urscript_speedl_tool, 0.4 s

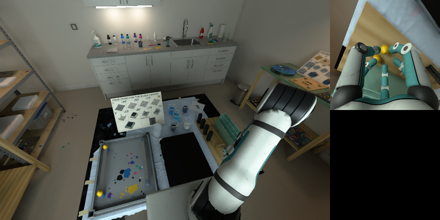R 445 848 390, 0 100 0, 5 0 100, 44, tips 0 -30 147, 28 -10 147, 18 24 147, -18 24 147, -28 -9 147. Base. Camera 915, 0 70 72, 100 0 0

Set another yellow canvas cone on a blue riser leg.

speedl(in_tool([0.002, -0.002, 0.034, 0.00, 0.00, 0.00]), a=5)
rq_move(183)
set_thumb([0.000, 0.000, 0.000])
set_index([0.000, 0.000, 0.000])
set_middle([0.000, 0.000, 0.000])
set_ring([0.000, 0.000, 0.000])
set_little([0.000, 0.000, 0.000])
set_base([0.000, 0.000, 0.000])
